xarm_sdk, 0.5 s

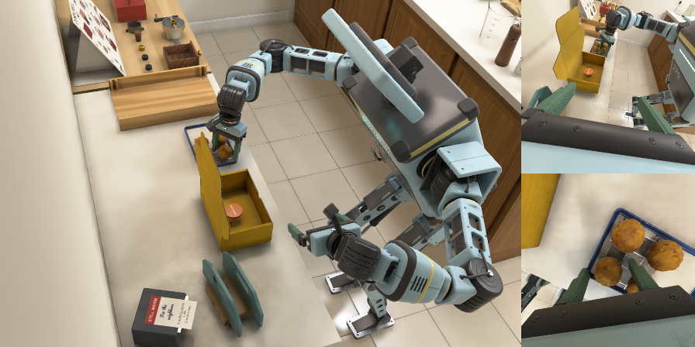R 557 -247 32, 13 11 -98, 64 -77 0, 70. L 507 293 286, 1 -87 -50, -100 0 -1, 110. Base. Camera 962 981 1283, -28 -63 -72, -94 34 6
right.set_servo_cartesian([557.1, -246.5, 31.9, -179.8, -10.0, 39.9])
right.set_gripper_position(538)
left.set_servo_cartesian([507.0, 292.8, 285.7, -178.8, -60.1, -91.1])
left.set_gripper_position(850)
base.move(0.0, 0.0, 0.0)

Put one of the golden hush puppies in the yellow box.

right.set_servo_cartesian([557.0, -246.7, 32.2, -179.8, -10.0, 40.2])
right.set_gripper_position(314)
left.set_servo_cartesian([506.7, 293.1, 285.8, -178.8, -60.1, -91.1])
base.move(0.1, 0.1, 0.0)
